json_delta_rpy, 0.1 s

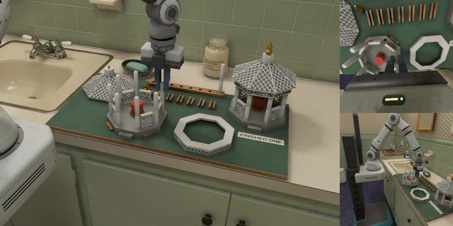R 456 -264 930, 0 0 -100, 5 -100 0, 11. Base. Camera -342 -560 1413, 78 27 -56, 34 -94 2

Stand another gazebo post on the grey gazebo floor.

{"arm": {"grip": 0.23}}
